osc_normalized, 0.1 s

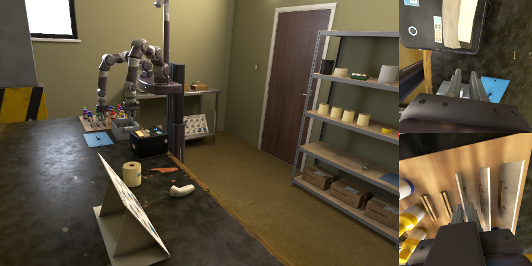R 445 -156 938, 0 0 -100, 100 0 0, 15. L 358 396 1082, 0 0 -100, 100 -1 0, 22. Base. Camera 833 2115 1622, -48 -81 -33, -87 49 5

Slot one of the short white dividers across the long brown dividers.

[-0.003, -0.001, -0.004, -0.002, -0.011, 0.001, 1.00, 0.000, 0.000, 0.000, 0.000, 0.000, 0.000, 0.53, 0.000, 0.000, 0.000]
